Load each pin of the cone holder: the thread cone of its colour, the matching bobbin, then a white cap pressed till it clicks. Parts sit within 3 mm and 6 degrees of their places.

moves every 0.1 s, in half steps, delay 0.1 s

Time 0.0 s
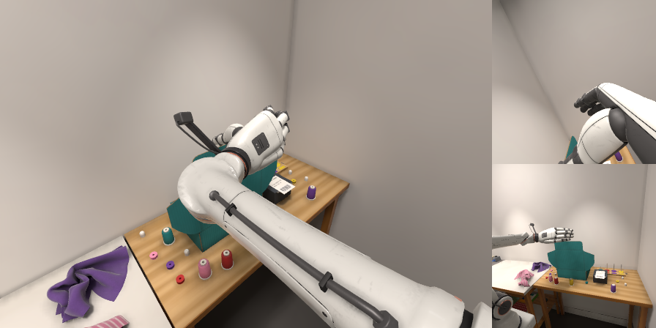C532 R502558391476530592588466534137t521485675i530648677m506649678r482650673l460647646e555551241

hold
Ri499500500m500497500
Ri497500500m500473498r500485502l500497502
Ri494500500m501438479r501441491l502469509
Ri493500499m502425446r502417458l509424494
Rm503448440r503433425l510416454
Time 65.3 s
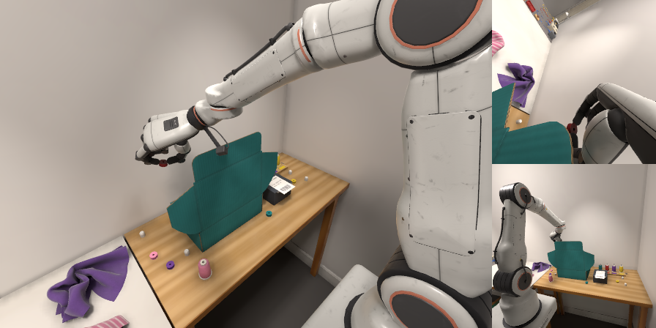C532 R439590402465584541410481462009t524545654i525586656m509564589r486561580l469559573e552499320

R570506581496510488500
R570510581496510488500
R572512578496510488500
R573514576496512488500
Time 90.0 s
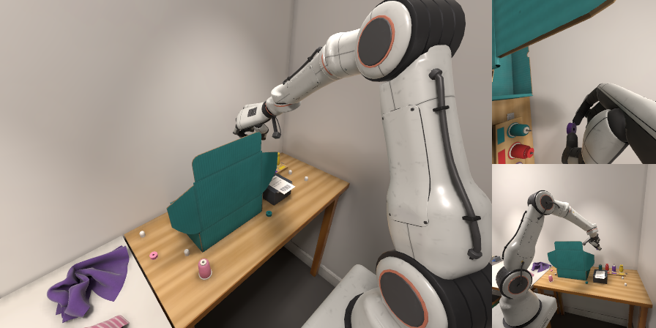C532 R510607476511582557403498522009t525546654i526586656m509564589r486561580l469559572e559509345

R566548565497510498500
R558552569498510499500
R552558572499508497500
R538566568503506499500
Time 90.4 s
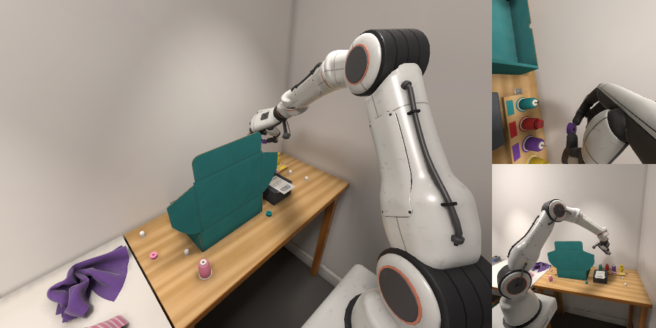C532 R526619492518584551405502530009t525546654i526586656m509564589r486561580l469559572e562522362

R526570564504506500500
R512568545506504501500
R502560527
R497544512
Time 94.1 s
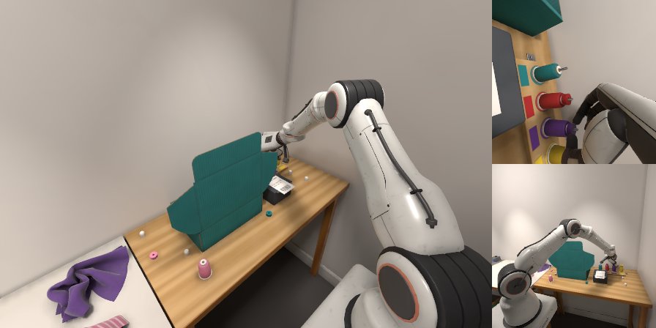C532 R531649506520581554406501533013t524542655i525590657m509563594r486559584l470557576e562540376

R501478494m500499506r500499503l500499502
R513476482500494500500m500499507r499501505l500499502
R528482466497486501500i500501499m500499507r499501505l500500502
R545488443496478502500m500500505r500500503l500500502
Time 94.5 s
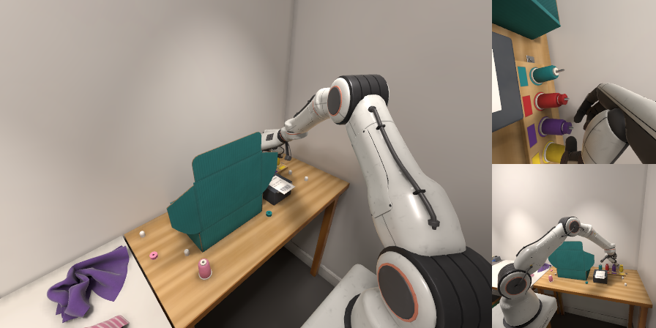C532 R532645503518581555405501530019t524538654i524594657m509562601r486559588l469556578e562537374

R553492427495474504500r500499502l501500502
R557492416497472505500r500499502l501500502
R557492408501470506500m500500501r500499502l501500502
R555490405505470508500r500499502l500500502
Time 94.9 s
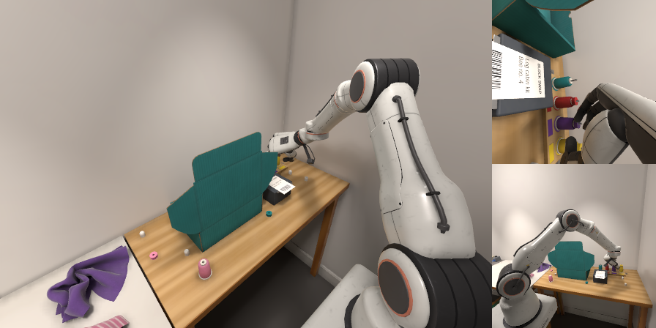C532 R543643488505582557401499511019t524538655i524595656m509562605r486559592l469556581e571529369

R550490401506472509500l500500502
R544490400511474509500r500499501l501500502
R536492397514476508500
R528494395518476509500l501499501
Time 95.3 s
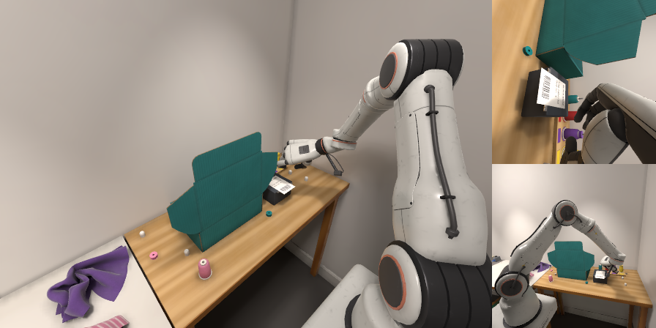C532 R553641465487576564401492489019t524538655i524595656m509562605r486557594l470556584e582519359

R518498391519478507500
R503506393520480505500
R487516395520480503500
R467528406514480500500
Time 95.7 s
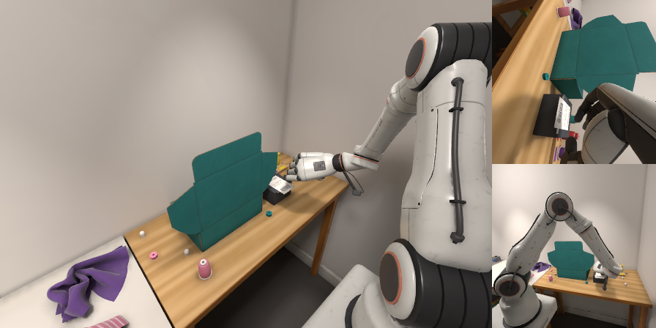C532 R554641445475565572404491474019t524538655i524595656m509562605r486557594l470555584e586515354

R449538419509482496500
R433546437504482493500
R425548451500482493500
R419548464498482492500
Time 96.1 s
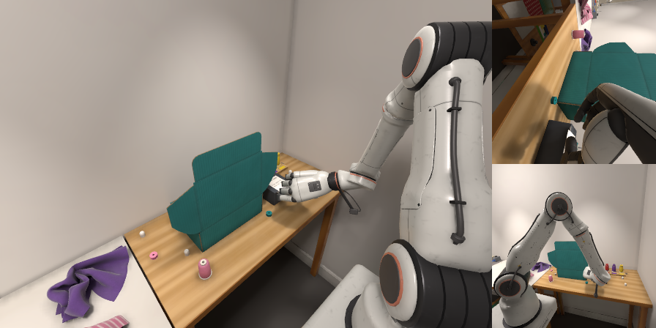C532 R540651429466561572409497460019t524538655i524595656m509562605r486557594l470555584e582516355

R422544475497484493500
R430538484496486495500
R444530491498490496500
R468524494
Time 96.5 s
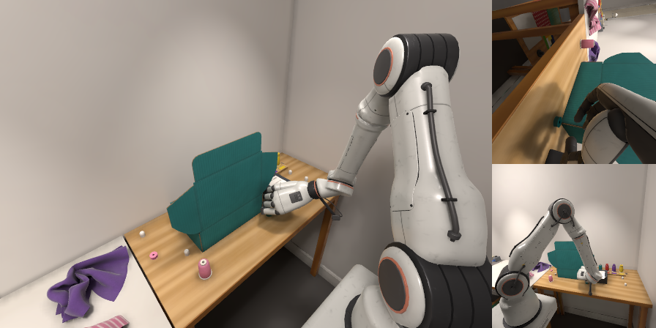C532 R526659425463564567412500452019t524538655i524595656m509562605r486557594l470555584e576519359

R488520497
hold
R501502498
hold
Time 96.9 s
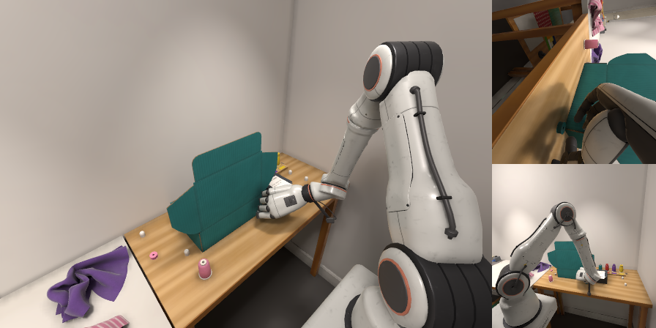C532 R523662425462564567413500451019t524538655i524595656m509562605r486557594l470555584e573522363

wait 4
R502498501
hold
R501500498
hold
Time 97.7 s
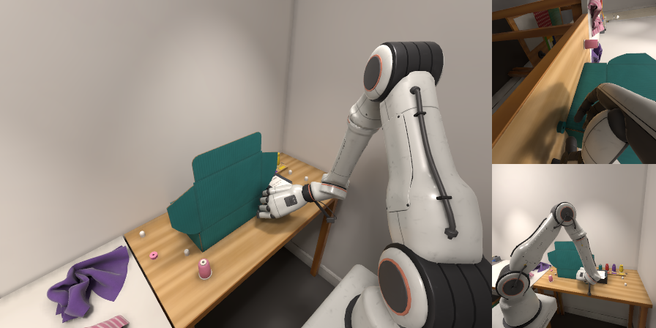C532 R523662425462564567413500451019t524538655i524595656m509562605r486557594l470555584e573522363

hold
R499510497
R498520499
R498526499
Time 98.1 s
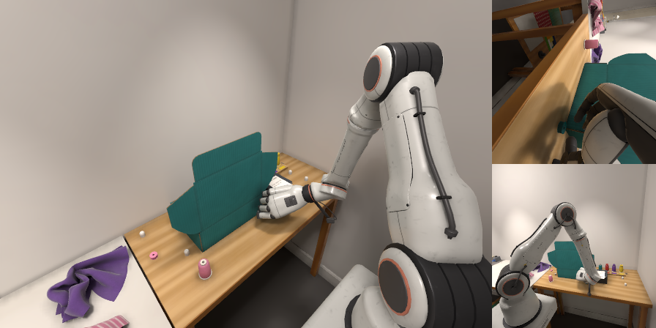C532 R523664425462564567413500451019t524538655i524595656m509562605r486557594l470555584e573524364

R499524497
R499518497
R501512498
R501506498
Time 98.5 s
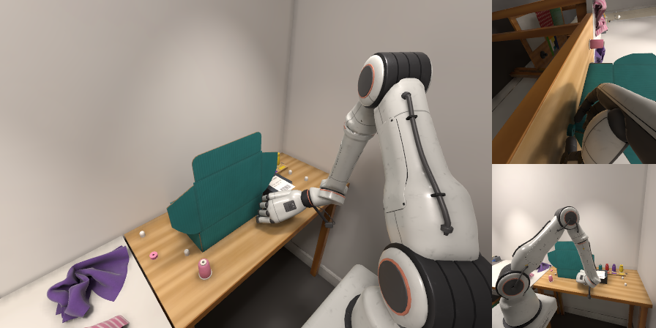C532 R523669425462564567413500451019t524538654i524595656m509562605r486557594l470555584e573526367

Rt501500501
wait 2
R499502497t501504501i500495501
R498500499
Ri501495500
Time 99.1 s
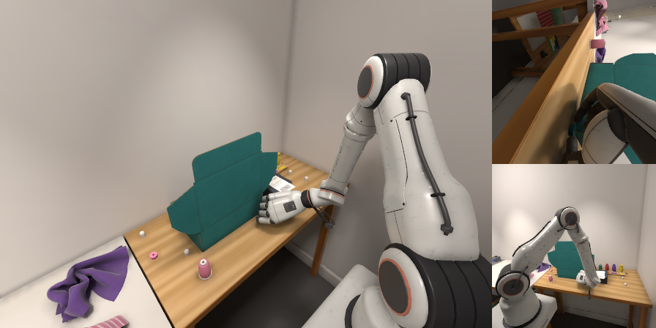C532 R523669425462564567413500451016t523540655i524594657m509562605r486557594l470555584e573527367

Rt501502500i501494500
Rt501502500i501494500
R501502498t501502500i501494500
Rt501503500i501494499
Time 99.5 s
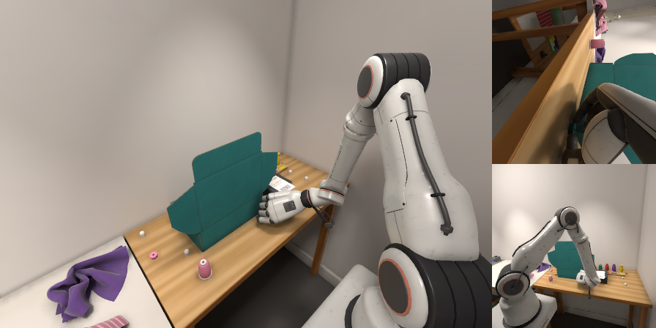C532 R523669425462564567413500450010t524544655i525588658m509562605r486557594l470555584e573527367

R503500499t500499500i500498499
R503492499t501501499i501497498m500500499r500500499l500500499
R501480498500498500500t501504498i501495497m500499495r500500496l501500496
R502460497500494500500t501504498i501496498
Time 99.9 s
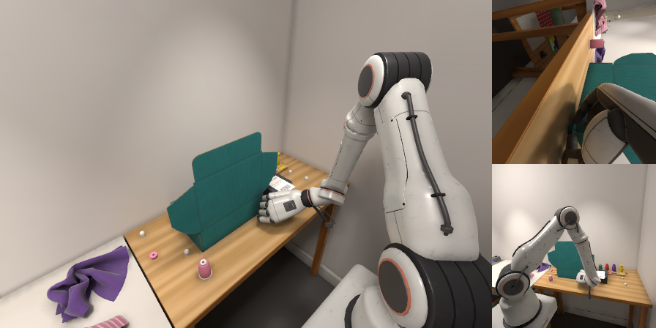C532 R523668425462564567413500451010t524543655i525586657m509562605r486557593l470555584e573526367

R506442490500490500500t500503499i500497499m500500495r500500496l501501496
R514426478500484500500m500500495r500500496l501501496
R522418464500476500500t500503499r500501496
R530422452500470500500t500504499i500496499m500500496r500501496l500501497
